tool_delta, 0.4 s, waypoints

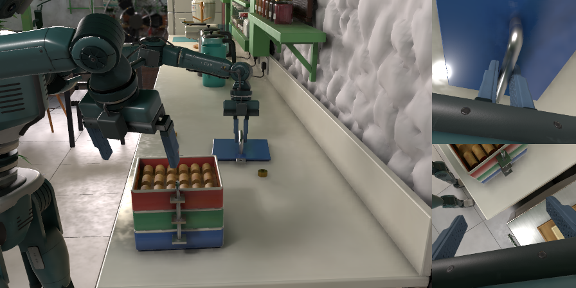R -124 272 704, 14 90 41, 95 -1 -31, 109. L 78 490 1408, -1 98 -20, 100 0 -4, 16. Base. Camera 534, 0 34 94, 100 0 0

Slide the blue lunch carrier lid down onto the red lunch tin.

R500500499500500498500 L499500494500500500484 B500500500
